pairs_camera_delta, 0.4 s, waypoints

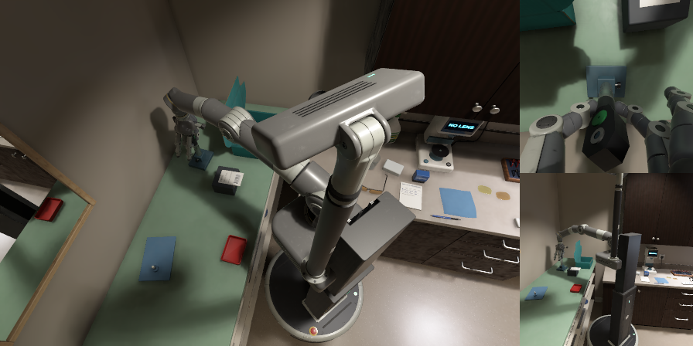R -334 -162 1465, 7 53 85, -38 80 -47, 22, tips 0 -25 176, 30 98 175, 0 21 178, -30 100 175. Base. Camera 2153, -7 -53 -85

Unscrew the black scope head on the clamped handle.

position x=-1 y=-2 z=+0 rotation rx=+0.3 ry=+3.4 rz=+5.2 grip=+5 thumb thumb_x=+0 thumb_y=-3 thumb_z=+0 index index_x=+0 index_y=+0 index_z=+0 middle middle_x=+0 middle_y=+3 middle_z=+0 ring ring_x=+0 ring_y=+0 ring_z=+0 | base forward=+1 left=+0 turn_left=+0.0
